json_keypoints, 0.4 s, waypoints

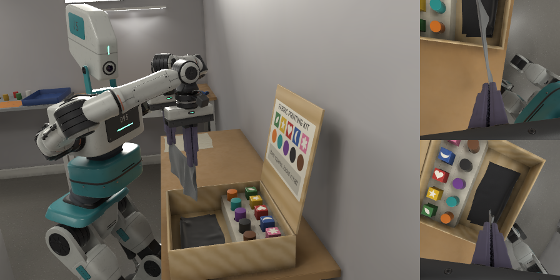R 488 -172 244, 0 0 -100, -72 -70 0, 2. L 343 -22 245, 0 0 -100, -72 -70 0, 2. Base. Camera 906 -1044 642, -36 87 -33, 93 36 -5
{"right": {"points": [488.4, -172.5, 364.0, 495.9, -164.7, 243.9, 479.9, -180.2, 244.0]}, "left": {"points": [343.6, -22.0, 365.1, 335.2, -29.6, 245.1, 350.9, -14.2, 245.0]}, "base": [0.0, 0.0, 0.000]}

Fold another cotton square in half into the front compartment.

{"right": {"points": [488.6, -170.8, 364.0, 497.2, -162.4, 243.9, 478.9, -180.0, 244.0]}, "left": {"points": [343.4, -20.9, 365.1, 335.5, -27.8, 245.1, 349.9, -13.9, 245.0]}, "base": [0.0, 0.0, -0.009]}
